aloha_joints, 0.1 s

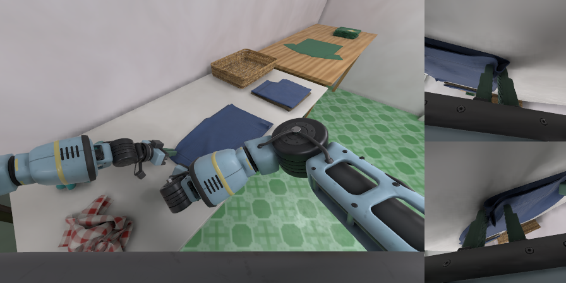R joints 106 -8 -118 92 34 -91 144, 491 60 20, 74 -14 -66, 38 90 23, 27. L joints 98 50 -102 101 50 -24 34, 571 171 20, 52 -49 -70, 65 76 -6, 9. Torso joints 402. Base. Head 0 50. Camera 190 -1 543, 64 0 -76, 0 -100 0
[1.717, 0.879, -1.781, 1.767, 0.873, -0.413, 0.585, 0.09, 1.845, -0.134, -2.063, 1.597, 0.601, -1.580, 2.508, 0.25, 0.402, 0.000, 0.000, 0.000, -0.002, 0.872]

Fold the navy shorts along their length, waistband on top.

[1.720, 0.872, -1.790, 1.759, 0.886, -0.414, 0.577, 0.07, 1.843, -0.118, -2.078, 1.602, 0.551, -1.536, 2.525, 0.23, 0.402, 0.000, 0.000, 0.000, -0.002, 0.872]
